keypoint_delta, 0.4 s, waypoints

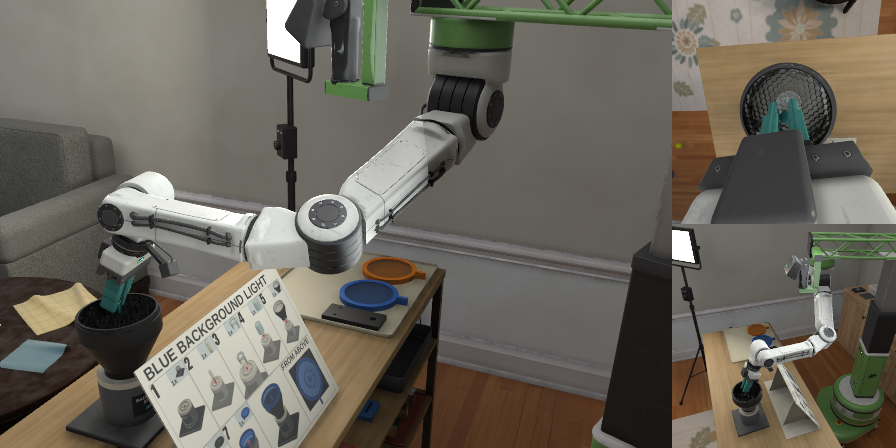R -397 554 1037, -38 92 10, 27 0 96, 15. Base. Camera 1608, 0 36 93, 100 -1 0

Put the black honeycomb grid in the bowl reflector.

R505504500497497516489497487 B500501500
